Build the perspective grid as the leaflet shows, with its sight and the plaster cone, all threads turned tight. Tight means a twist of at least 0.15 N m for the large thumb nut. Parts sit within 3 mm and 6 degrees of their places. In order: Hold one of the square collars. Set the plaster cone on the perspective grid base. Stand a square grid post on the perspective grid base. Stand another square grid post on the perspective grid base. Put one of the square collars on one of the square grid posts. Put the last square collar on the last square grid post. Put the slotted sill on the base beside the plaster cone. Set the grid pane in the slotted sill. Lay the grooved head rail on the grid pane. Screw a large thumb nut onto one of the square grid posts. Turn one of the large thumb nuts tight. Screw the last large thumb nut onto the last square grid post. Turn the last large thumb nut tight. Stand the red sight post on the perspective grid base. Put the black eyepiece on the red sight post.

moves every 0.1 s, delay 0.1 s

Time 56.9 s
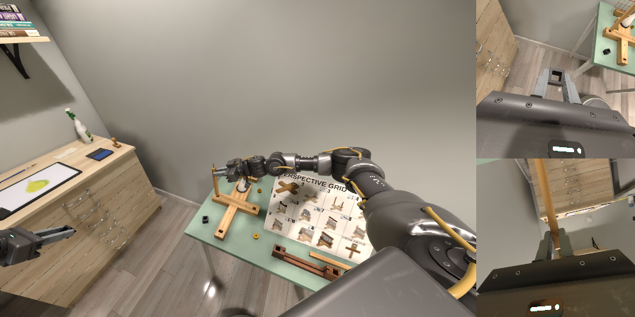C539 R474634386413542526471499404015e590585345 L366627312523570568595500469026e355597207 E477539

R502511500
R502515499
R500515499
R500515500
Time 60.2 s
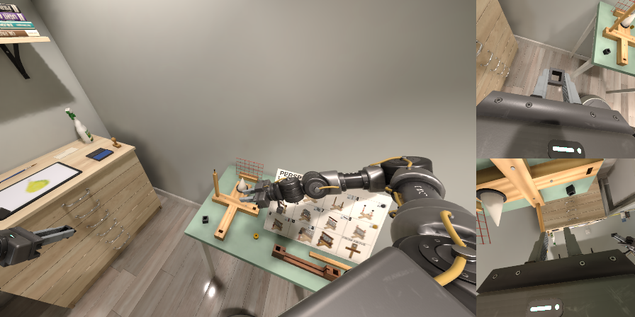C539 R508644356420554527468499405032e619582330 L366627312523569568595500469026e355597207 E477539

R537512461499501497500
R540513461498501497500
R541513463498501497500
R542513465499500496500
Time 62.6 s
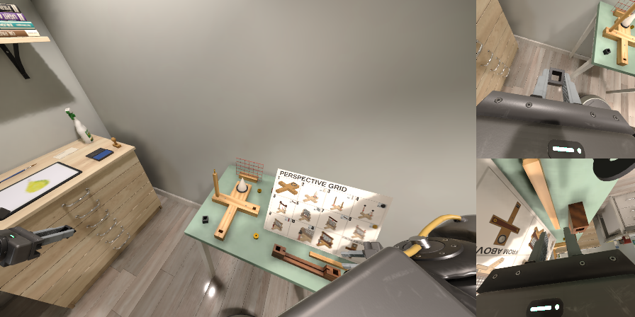C539 R601672307434571526463500407032e649559293 L366627312523570568595500469026e355597207 E477539

hold
R496511502
R492521504
R489526505
R491524505
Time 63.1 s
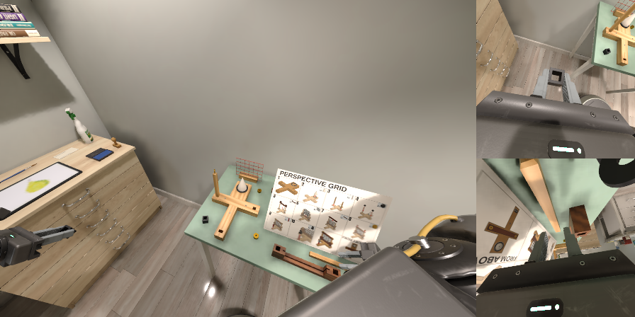C539 R599676308434570526463500407032e648564296 L366627312523569568595500469026e355597207 E477539

R493518503
R495513502
hold
R499502500
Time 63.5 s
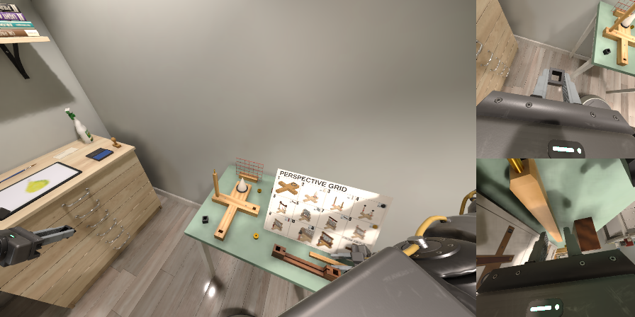C539 R596684310434570526463500407032e645572299 L366627312523570568595500469026e355597207 E477539

hold
R500500500499500500468
hold
hold
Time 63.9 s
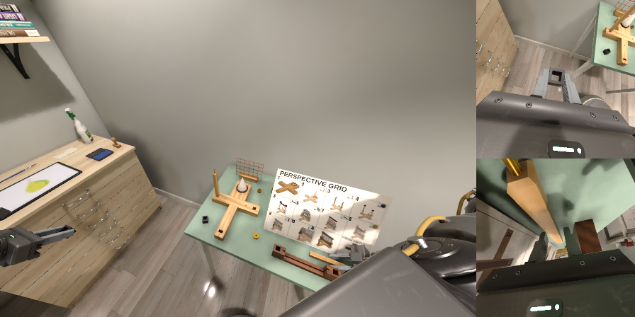C539 R596685310434571526463500407032e645573299 L366627312523570568595500469026e355597207 E477539

hold
hold
hold
R500497500
R500491499
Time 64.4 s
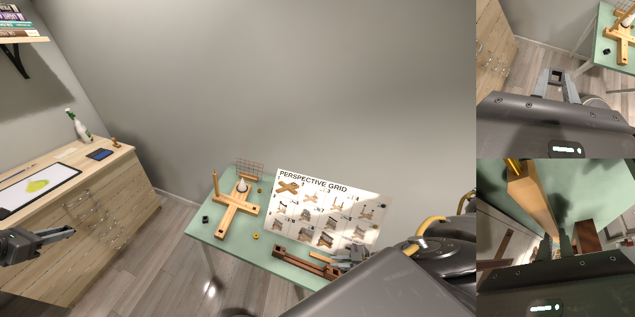C539 R596685310434571526463500407015e645572299 L366627312523570568595500469026e355597207 E477539

R500485499
R500480500
R500480500
R500484500
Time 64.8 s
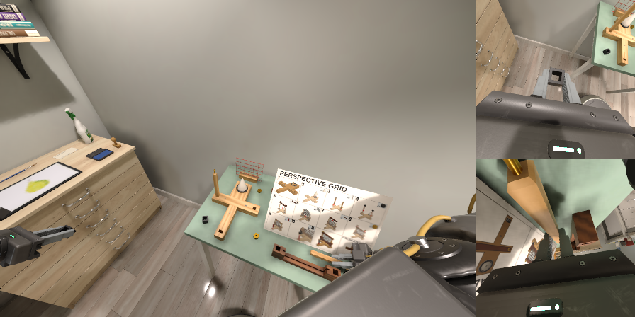C539 R596679310434571526463500407015e647567297 L366627312523570568595500469026e355597207 E477539

R500490500
hold
hold
hold
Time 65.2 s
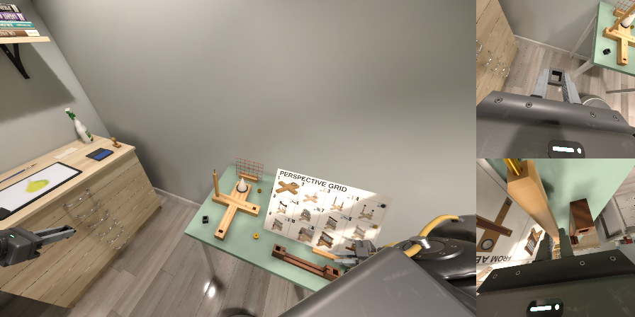C539 R596674310434571526463500407015e648562295 L366627312523570568595500469026e355597207 E477539

hold
R496487503
R490475508
R478469516501500499500
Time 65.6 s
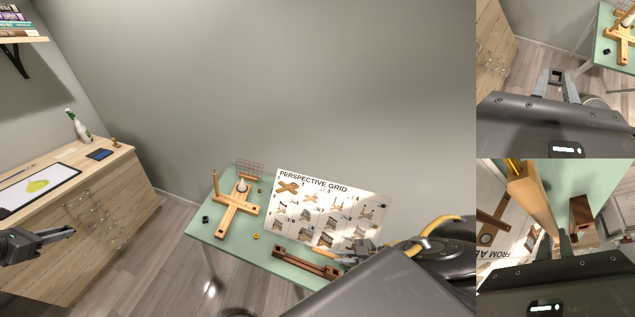C539 R595671310434571526463500407015e648560294 L366627312523570568595500469026e355597207 E477539

R467472522503499498500
R467478524507496494500
R473486521510494491500
R475490520512493489500
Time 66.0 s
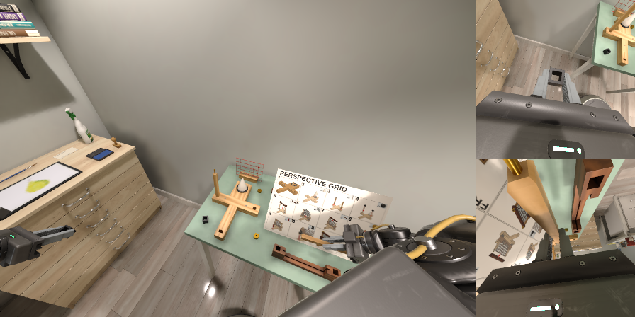C539 R583661319438573529466508406015e650552291 L366627312523570568595500469026e355597207 E477539

R476492519513493488500
R475492520513492487500
R474493520512492486500
R472493522512492486500
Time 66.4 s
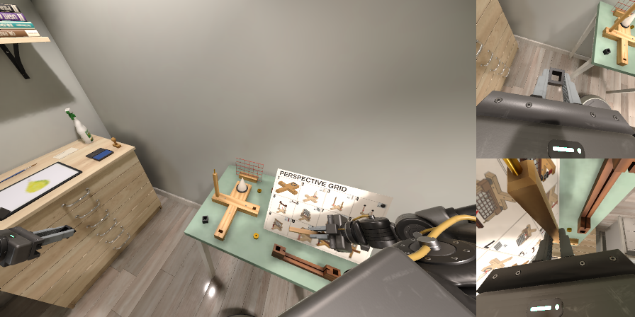C539 R573658327448577536480530407015e649555293 L366627312523570568595500469026e355597207 E477539

R471494522511492486500
R471494522510492486500
R470494522510492486500
R470495523510492485500
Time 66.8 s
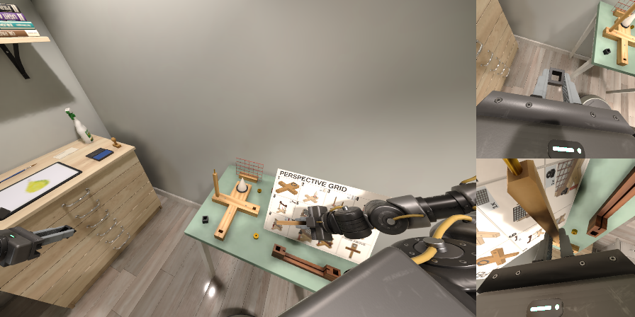C539 R561655336459580543499547412015e645563301 L366627312523570568595500469026e355597207 E477539

R470495523509492485500
R471495523509492484500
R471496522508492484500
R472496522507492484500e436510563
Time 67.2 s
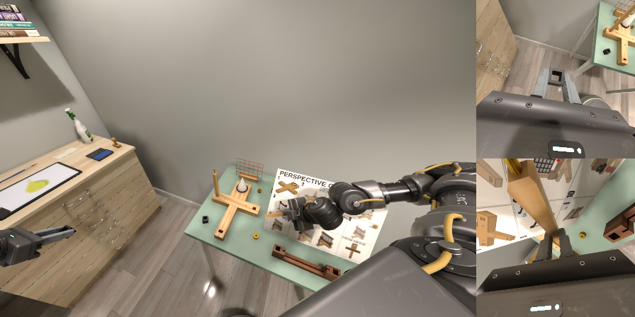C539 R548653345471582550520556420015e634575316 L366627312523570568595500469026e355597207 E477539

R474497521507492483500e422499567
R476497521507492482500e413487564
R476497520506492482500e407475556
R480498519505492482500e412469540
